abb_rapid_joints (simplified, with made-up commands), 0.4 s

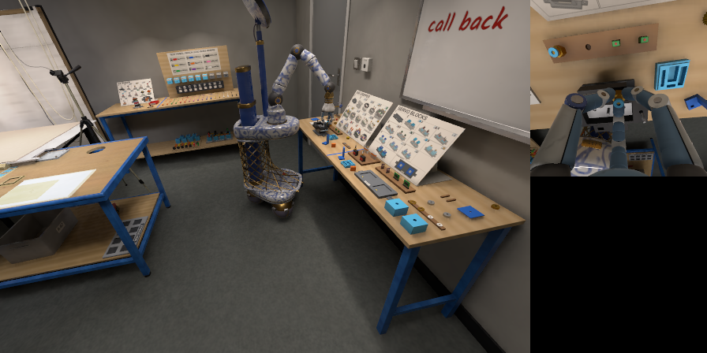R joints -33 26 -36 121 24 40 84, 441 17 801, -1 1 -100, -23 -97 0, 11, tips 0 -14 146, 12 6 146, -11 6 146. Torso joints 430. Base. Camera 429 -1674 1392, -25 81 -53, 97 24 -9
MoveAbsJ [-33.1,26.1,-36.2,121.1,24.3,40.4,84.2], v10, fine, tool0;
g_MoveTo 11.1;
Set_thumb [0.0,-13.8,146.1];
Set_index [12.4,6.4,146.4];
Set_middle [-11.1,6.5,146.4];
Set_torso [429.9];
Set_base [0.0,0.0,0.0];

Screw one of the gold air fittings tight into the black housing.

MoveAbsJ [-42.1,30.4,-47.7,121.0,34.4,43.3,124.8], v150, fine, tool0;
g_MoveTo 0.0;
Set_thumb [0.0,-4.0,141.3];
Set_index [-1.6,0.5,139.4];
Set_middle [0.9,-3.5,138.3];
Set_base [-0.1,0.2,0.0];
